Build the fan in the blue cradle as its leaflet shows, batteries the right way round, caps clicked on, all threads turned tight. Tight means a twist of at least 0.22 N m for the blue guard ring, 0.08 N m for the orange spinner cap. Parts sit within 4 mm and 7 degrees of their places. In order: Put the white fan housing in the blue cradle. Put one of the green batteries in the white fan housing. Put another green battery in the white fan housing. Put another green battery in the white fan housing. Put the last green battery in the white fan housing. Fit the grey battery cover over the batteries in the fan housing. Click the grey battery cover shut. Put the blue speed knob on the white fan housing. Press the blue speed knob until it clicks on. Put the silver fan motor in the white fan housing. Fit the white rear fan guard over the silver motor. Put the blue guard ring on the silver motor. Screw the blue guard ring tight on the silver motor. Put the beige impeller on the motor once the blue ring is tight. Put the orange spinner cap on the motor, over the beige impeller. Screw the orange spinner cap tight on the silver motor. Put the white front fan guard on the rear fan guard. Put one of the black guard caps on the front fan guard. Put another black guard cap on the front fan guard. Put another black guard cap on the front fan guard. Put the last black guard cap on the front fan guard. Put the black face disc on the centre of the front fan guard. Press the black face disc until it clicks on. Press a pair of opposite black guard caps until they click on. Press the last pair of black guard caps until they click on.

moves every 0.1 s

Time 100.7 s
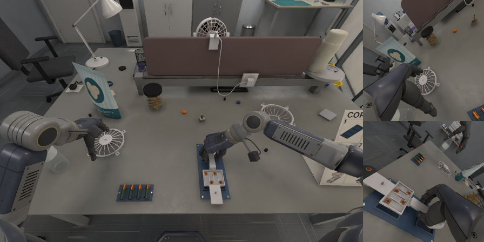C548 R528646325500600500400500498018t515530624i523564625m506564625r490543556l478542551e611584279 L426617326500600500500500400096t515512623i521394624m504394625r487393622l472396602e393616251 E500548

Ri499491497m500491496
hold
Ri499490497
Rt502520493i499489497m499490496
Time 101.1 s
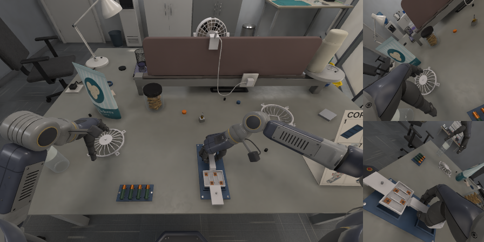C548 R528646325500600500400500498019t516530624i524564625m507564625r490543556l478542551e611584279 L426617326500600500500500400096t515512623i521394624m504394625r487393622l472396602e393616251 E500548

Rt502522493m499489496
Ri498488496
hold
Rt502520493i498489496
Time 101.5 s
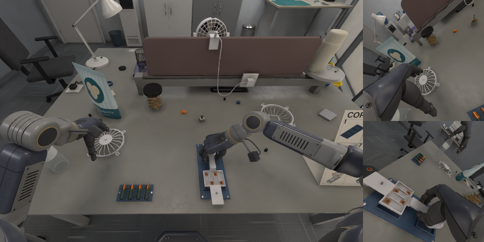C548 R528646325500600500400500498019t516530624i524563625m506564625r490543556l478542551e611584279 L427617326500600500500500400096t515512623i521394624m504394625r487393622l472396602e393616251 E500548

Rt502519494i498490497m499490496
R500500499
hold
Rt501518494i499491497m500491496
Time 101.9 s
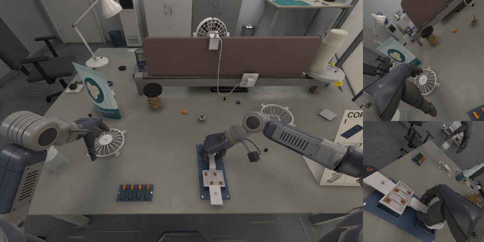C548 R528646325500600500400500498019t516530624i523564625m506563625r490543556l478542551e611584279 L427617326500600500500500400096t515512623i521394624m504394625r487393622l472396602e393616251 E500548

hold
hold
R502502500501500500500t501519494
R504506500
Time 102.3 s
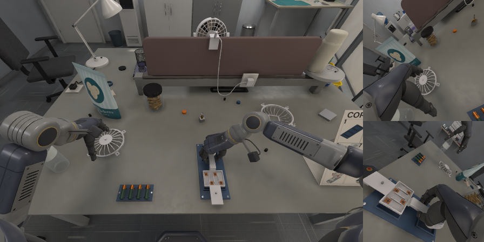C548 R528647326500600500400500498019t516530624i523564625m506563625r490543556l478542551e611584279 L427617326500600500500500400096t515512623i521394624m504394625r487393622l472396602e393616251 E500548

R503507500t501520493i499490497m499490496
R501507500
R500506499
R500505499
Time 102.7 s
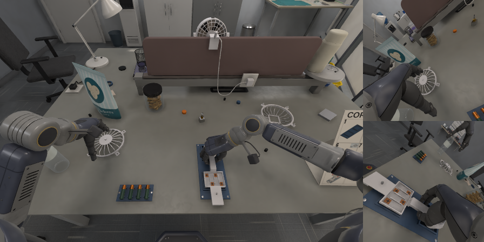C548 R529650326500600500400500498019t515530624i524563625m506563625r490543556l478542551e611586278 L426617326500600500500500400096t515512623i521394624m504394625r487393622l472396602e393616251 E500548

R500504499
R500503499
R500502499
R500502499
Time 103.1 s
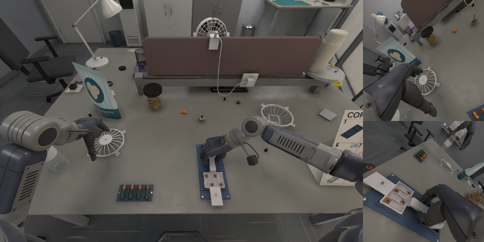C548 R529652326500600500400500498019t515530624i524564625m506563625r490543556l478542551e611588278 L427617326500600500500500400096t515512623i521394624m504394625r487393622l472396602e393616251 E500548

hold
Rt502521493m500490496
hold
Ri498489497
Rt501516495i499492498m500492497
Rt500505499i500497499m500497499
Rt500499500i500501500m500501500
Rt500498500i500502500m500502500
Rt500497500i500504500m500504500
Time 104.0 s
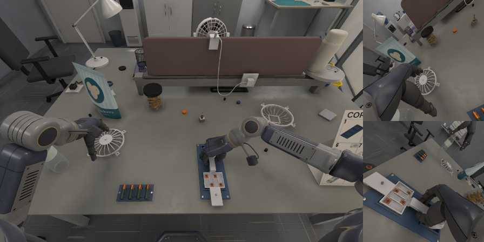C548 R529652326500600500400500498023t515527624i524565625m506565625r490543556l478542551e611588278 L427617326500600500500500400096t515512623i521394624m504394625r487393622l472396602e393616251 E500548

Rt500496500i500504500m500504500
Rt500492500i500508500m500509500r500500503l500499504
Ri500507500r500499504l500499503
Rm500505500r500498507l501498506
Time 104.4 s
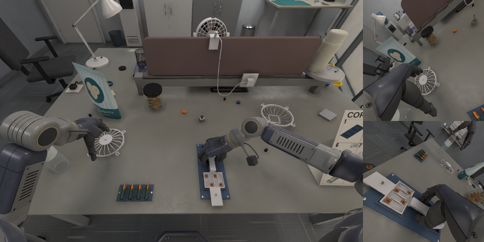C548 R529652326500600500400500498038t515520624i524573625m506574625r490542559l478540554e611588278 L427617326500600500500500400096t515512623i521394624m504394625r487393622l472396602e393616251 E500548

Rl500500503
R500498499r500500503l500500503
R500492499r500500502l500500502e501494502
R500484499r500500502e502490503
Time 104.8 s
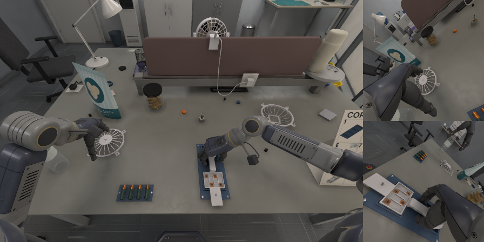C548 R529650326500600500400500498040t515519624i524574625m506574625r490541564l478540558e611587278 L427617326500600500500500400096t515512623i521394624m504394625r487393622l472396602e393616251 E500548

R500475500e503486503
R500471499r500500502l501500501e504485502
R500480499r500499501
hold
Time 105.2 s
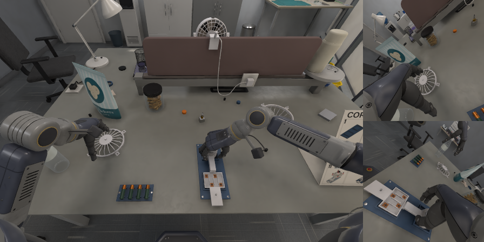C548 R529641326500600501400500498040t515519624i524574625m506574625r490540566l479540559e612581279 L427617326500600500500500400096t515512623i521394624m504394625r487393622l472396602e393616251 E500548

Rl500499501
hold
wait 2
Rt500497501i499505501m499496498
Rt500488502i497515502m499483487
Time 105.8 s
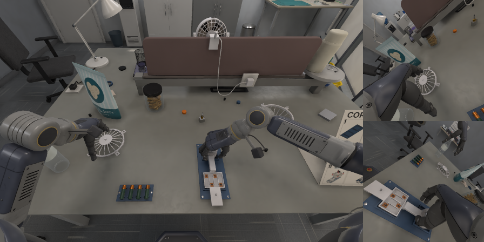C548 R529641326500600500400500498042t515517625i523577626m506572624r490540566l479539560e612581279 L427617326500600500500500400096t515512623i521394624m504394625r487393622l472396602e393616251 E500548

Rt500477500i496525500m499471468
Rt500474498i495525497m500475458
Rt500480497i494517496m501487464
Rm501497484
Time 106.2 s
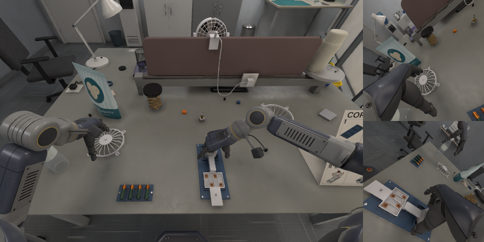C548 R529641326500600500400500498069t515490624i517605624m506544579r490540566l479539560e612581279 L427617326500600500500500400096t515512623i521394624m504394625r487393622l472396602e393616251 E500548

Rm501499494
Rm500500497
hold
R498497498500504500500t500512501i500486502 L496493498500503500500
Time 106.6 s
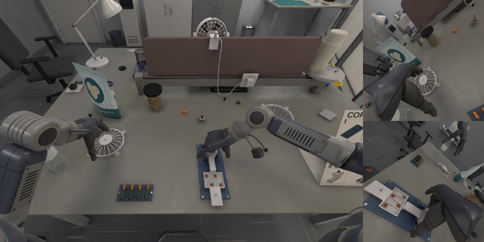C548 R529641326500600500400500499071t515488623i515606624m506543575r490540566l479539560e612581279 L426616326500600500499500400096t515512623i521394624m504394625r487393622l472396602e393616251 E500548

R492493497500514500500t500517501i500482502 L488480497500511500500
R487494496500523500500t500515501i500484501 L482469495500517500500
R483499495500528500500t500504501i500496501 L480466494500519500500
R481502494500530500500t501518500i501482500m500500498r500501498l500501498e499494504 L480469495500518500500
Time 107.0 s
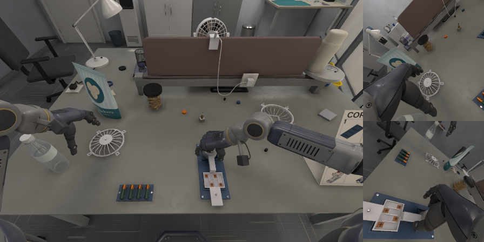C548 R523640324500600500406500533048t515503625i515589626m506543575r490540566l479539560e614578278 L419604324500600500475500403096t515512623i521394624m504394625r487393622l472396602e387609252 E500548

R481503493500531500500t500508500i500494500m500500499r500501500l500501500e494512504 L483474496500516500500
R481503494500532500500t501522498i501481498m500500498r500500498l500501498e489529504 L487480496500513500500e489484500
R481503495501532500500t499496499i499506499m500500501r500500501l500500501e483537506 L491486497501509500500e491486497
R481503496501532500500t499492500i499509500e476539510 L495492498500505500500e493490497
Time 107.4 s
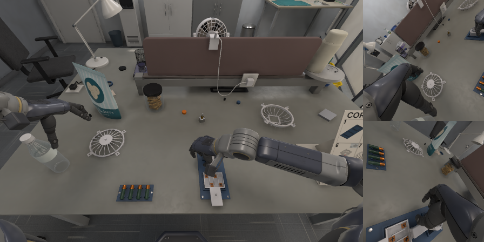C548 R515641322501600500427501568023t516520624i516574625m506543573r490540565l478540558e609588280 L414597323499600500459500409096t515512623i521394624m504394625r487393622l472396602e382601252 E500548

R481503496501533501500e469539513 Le497495499
R482504494501533500500e463537516 L500499499
R483505490500532499500e457535517
R485506486500530499500e457530515
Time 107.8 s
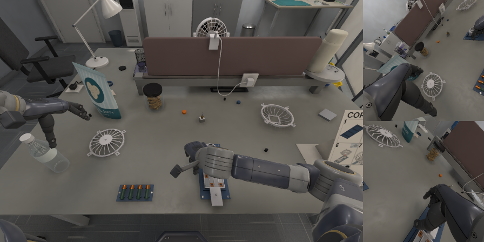C548 R506643319499600500472500596042t515508625i515586626m506543574r490541566l478539559e594604286 L413596323499600500458500409096t515512623i521394624m504394625r487393622l472396602e381600251 E500548

R491506484500526499500e465518513
R496505485500520500500e474511509
R499504488500513500500
R501502492500507499500
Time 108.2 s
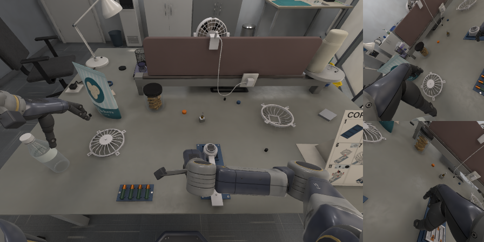C548 R504645313499600500498500600042t515508625i515586626m506543574r490541566l478539559e583610289 L413596323500600500458500409096t515512623i521394624m504394625r487393622l472396602e381600251 E500548

R501501496500503499500
hold
hold
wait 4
L502499498
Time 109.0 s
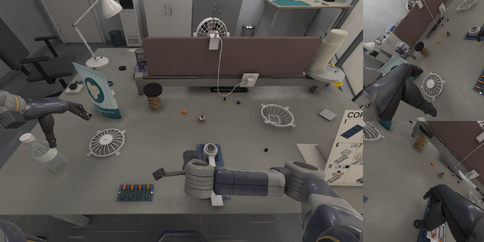C548 R504645313500600500500500600042t515508625i515586626m506543574r490541566l478539559e581611290 L413596323500600500458500409096t515512623i521394624m504394625r487393622l472396602e381600251 E500548

hold
hold
hold
B499503500
B494512501
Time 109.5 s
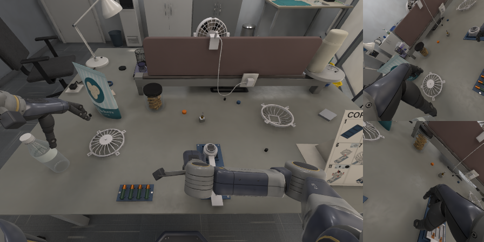C548 R504645313500600500500500600042t515508625i515586626m506543574r490541566l478539559e581611289 L413596323499600500458499409096t515512623i521394624m504394625r487393622l472396602e381600251 E500548

B488526502
B482539504
B478547504
B477551505
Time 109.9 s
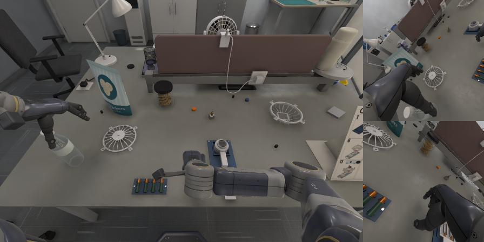C548 R504645313500600500500500600042t515508625i515586626m506543574r490541566l478539559e580611289 L413596322499600500458499409096t515512623i521394624m504394625r487393622l472396602e380600251 E500548

B478549504
B481541503
B486530502
B492517502
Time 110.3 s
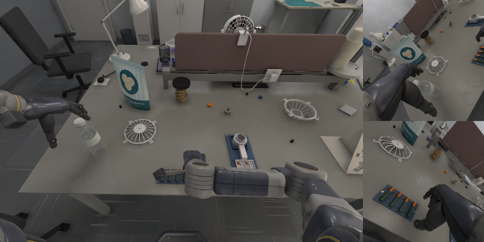C548 R505645313501600500500500600042t515508625i515586626m506543574r490541566l478539559e583611290 L414596323500600500458500409096t515512623i521394624m504394625r487393622l472396602e383600252 E500548

hold
hold
L502499500
hold
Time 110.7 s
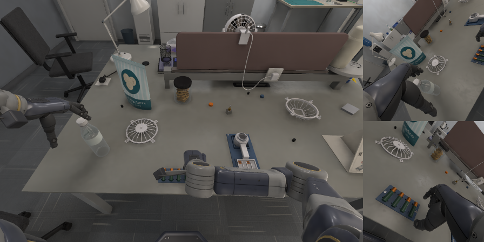C548 R504645313500600500500500600042t515508625i515586626m506543574r490541566l478539559e581611289 L414596323499600500458499409096t515512623i521394624m504394625r487393622l472396602e380599251 E500548

hold
hold
hold
hold
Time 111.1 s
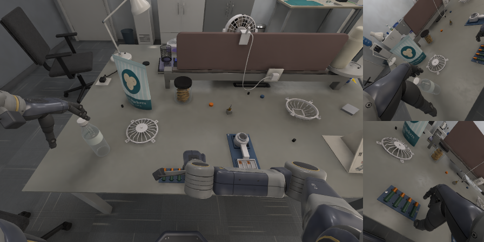C548 R504645313500600500500500600042t515508625i515586626m506543574r490541566l478539559e581611290 L413596323500600500458500409096t515512623i521394624m504394625r487393622l472396602e381600251 E500548

R500500499
R497500499
R497499499
R498499499500501500500
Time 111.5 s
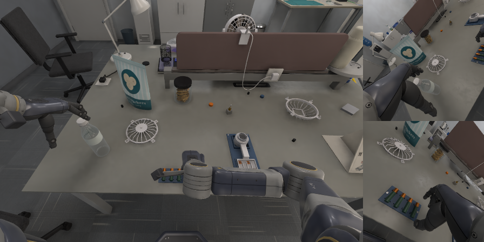C548 R503645313500600500500500600042t515508625i515586626m506543574r490541566l478539559e580611290 L413596323500600500458500409096t515512623i521394624m504394625r487393622l472396602e381600251 E500548

R499500499
hold
hold
hold
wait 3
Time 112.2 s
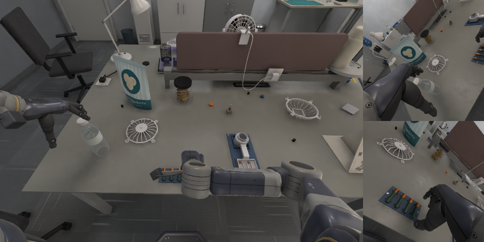C548 R503645313500600500501500600042t515508625i515586626m506543574r490541566l478539559e579612290 L413596323500600500458500409096t515512623i521394624m504394625r487393622l472396602e381600251 E500548

R501509499
R501517500
R501518500
R502514499
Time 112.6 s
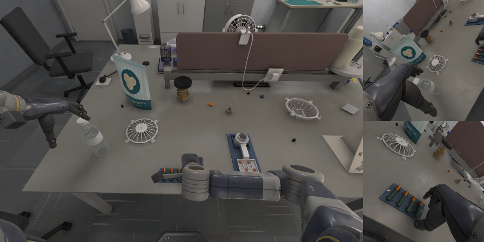C548 R503652313500600500501500600042t515508625i515586626m506543574r490541566l478539559e580613288 L413596323500600500458500409096t515512623i521394624m504394625r487393622l472396602e381600251 E500548

R501510499
R500506499
hold
R501500499
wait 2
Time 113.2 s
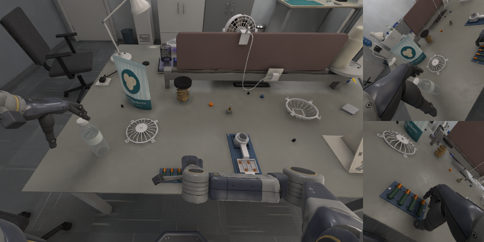C548 R503654313500600500501500600042t515508625i515586626m506543574r490541566l478539559e581614287 L413596323500600500458500409096t515512623i521394624m504394625r487393622l472396602e381600251 E500548

Rt500504500i500497500
Rt500510500i500489500
Rt500504500i500497500m500500499l501500500
Ri500499500m501500500
Rt500502500i500496500m501500500
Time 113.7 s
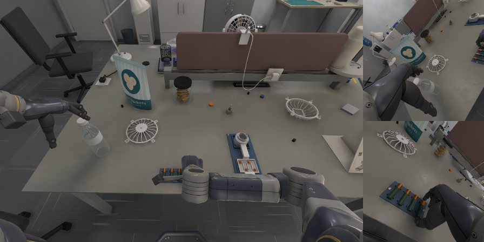C548 R503654313500600500501500600034t515514625i515581626m506544574r490541566l479539559e581614287 L413596323500600500458500409096t515512623i521394624m504394625r487393622l472396602e381600251 E500548

Ri500495500m500500501
Rm499500500
Rt501502500i501497500
Rt501507499i501492499m500500498r500500499l500500499
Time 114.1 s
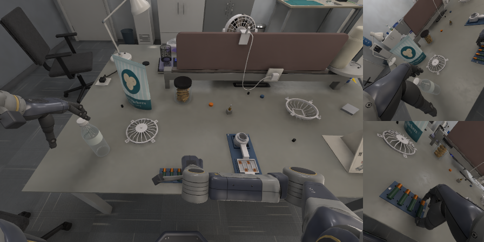C548 R503654313500600500501500600031t514515625i515578626m506543574r490541566l479539559e581614287 L413596323500600500458500409096t515512623i521394624m504394625r487393622l472396602e381600251 E500548

Rt501513498i501487498m500500497r500500497l500500497
R501498500t501515497i501485497m500500497
R501490499t501516497i501484497m500500497r500500497e500496504
R503482501m500500497r500500497l501501498e500494506
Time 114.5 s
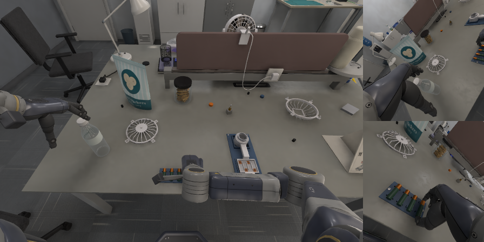C548 R503652313500600500501500600028t515516624i515576625m506544571r490541563l479540557e581613288 L413596323500600500458500409096t515512623i521394624m504394625r487393622l472396602e381600251 E500548

R512479509m500500497l501501498e510491503
R523481518t501515498m500500497r500500497l500501498e522488498
R533485523e532485491
R540489525t500514498i502486498m500500497r500501497l500500498e537484484
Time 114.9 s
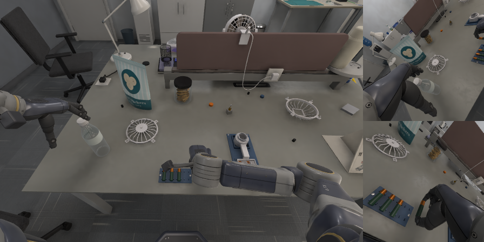C548 R512645320500600500501500600028t515516624i514576625m506544567r490541560l479541554e589608287 L414596323500600500458500409096t515512623i521394624m504394625r487393622l472396602e381600251 E500548

R544491523t500513498m500500497e539484478
R546493519t500512498i502487498r500501498l500501498e537484473
R547494515i501488498m500501498r499501498l500501498e535484469
R549494512t500511499e532484466
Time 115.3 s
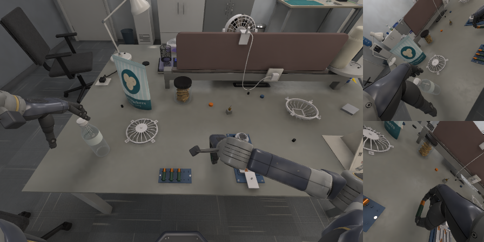C548 R529642328500600500501500600029t514516624i515576625m506544565r490541557l479541552e605601275 L413596323500600500458500409096t515512623i521394624m504394625r487393622l472396602e381600251 E500548

R550495508m500501498r499501499e530484462
R549495503t501513498i502487498r500501499e526483460
R545498494e521486457
R540503486e516489454
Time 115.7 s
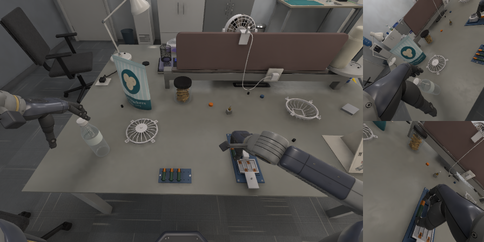C548 R552640330500600500500500600029t514516624i515576625m506545562r490543556l478542551e616594257 L413596323500600500458500409096t515512623i521394624m504394625r487393622l472396602e381600251 E500548

R529509481
R516513480t501514498i501486498
R507514487
R502512495
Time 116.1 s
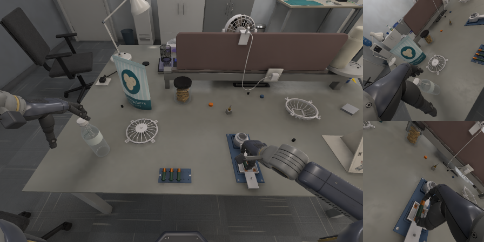C548 R561645324500600501500499600029t514516624i515576626m506545562r490543556l478542551e619594243 L413596323500600500458500409096t515512623i521394624m504394625r487393622l472396602e381600252 E500548

R500507499
Rt501512499i501488498
Rt501511499
Ri501489498
Rt501510499i501490499
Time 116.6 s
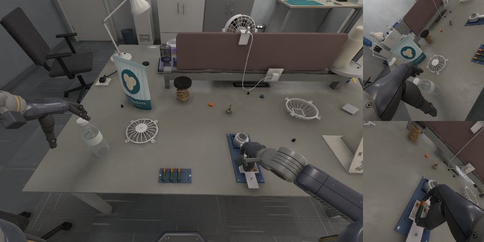C548 R561647323500600500501500600030t514516624i515576625m506545562r490543556l478542551e618594242 L413596323499600500458500409096t515512623i521394624m504394625r487393622l472396602e381600251 E500548

hold
hold
R499504499i501490498
R498508499499500501500t501509499i501491498
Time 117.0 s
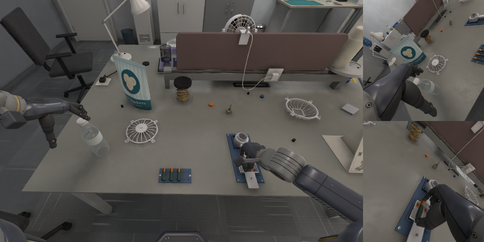C548 R561648323500600500501500600030t514516624i515576626m506545562r490543556l478542551e618595242 L413596323499600500458500409096t515512623i521394624m504394625r487393622l472396602e381600251 E500548

R498509499t501508499i501492499m500500501
R499507499t501511499i501491499r500500501
R500505499t501515498i501487498
R501504499t501516497i501485497
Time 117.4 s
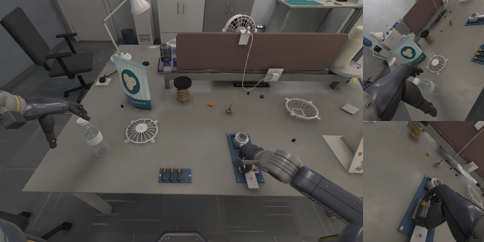C548 R560651323499600499501501600029t515516624i515576625m506545563r490543557l478542551e617597242 L413596323499600500458500409096t515512623i521394624m504394625r487393622l472396602e381600251 E500548

Rt501515498r500501500
R500500499t501513498i501486498r500501499
R500500499t501510499i501490499m500500499
hold
Rt500507499i501492499
Rt500502500i500497500m500500501
Rt500499500i500501500m500500501
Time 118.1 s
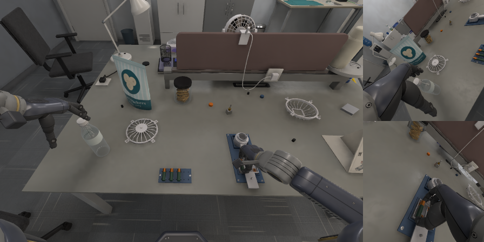C548 R560652323499600499501501600030t515516624i514576626m506545562r490543556l478542551e617597242 L413596323499600500458500409096t515512623i521394624m504394625r487393622l472396602e381600251 E500548

Rt500498500i500502500
Rt500497500i500503500
Rt500496500i500504500
Rt500495500i500504500m500499505r500498504l500500503
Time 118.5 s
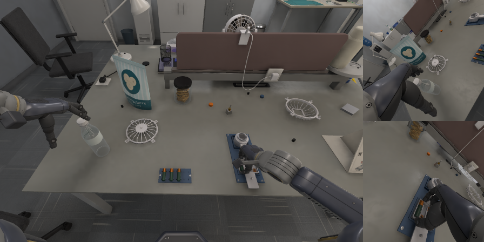C548 R560652323499600499501501600034t514513624i514580626m506545563r490543556l478542551e617597242 L413596323499600500458500409096t515512623i521394624m504394625r487393622l472396602e381600251 E500548

Rt501496500i501503500m500498507r500499503l500499503
R500499499t501497500m500498508r500498507l501498506
R500496499m500500506r500499504l500499503
R500492499t500501500r500500504l500500503
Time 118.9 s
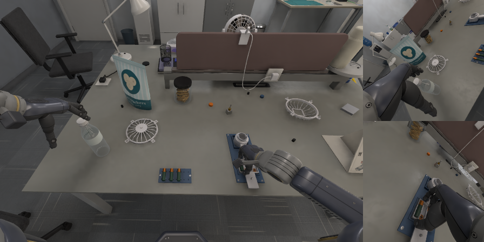C548 R560651323499600499501501600038t515509624i515583626m506543572r490541562l479540556e617597242 L413596323499600500458500409096t515512623i521394624m504394625r487393622l472396602e381600251 E500548

R500487499m500501502r500500502l500500502
R500484499t500502500r500500502
R500489499m500500501
R500496499r500499502l500500501
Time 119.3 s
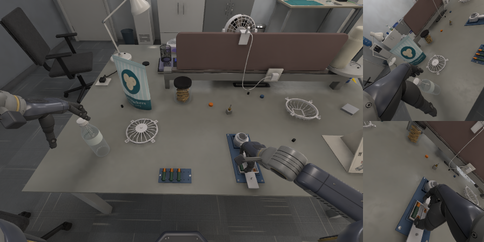C548 R560646323499600499501501600038t515511624i515583626m506544574r490541564l478540558e618595243 L413596323499600500458500409096t515512623i521394624m504394625r487393622l472396602e381600251 E500548

hold
hold
R493487512t500496500i500504500l501499501e500497522
R484477523e498496542
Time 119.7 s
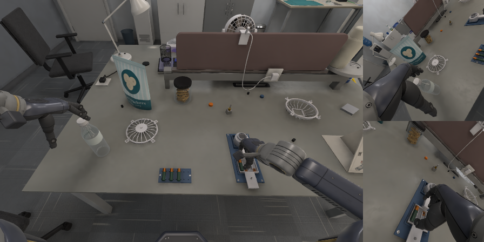C548 R558642327499600500500500600040t515509624i515584626m506543574r490540566l479539559e618594246 L413596323499600500458500409096t515512623i521394624m504394625r487393622l472396602e381600252 E500548

R470482521e491502549
R459492511t500499500e483509548
R453498502e478513545
R451500495e473514543
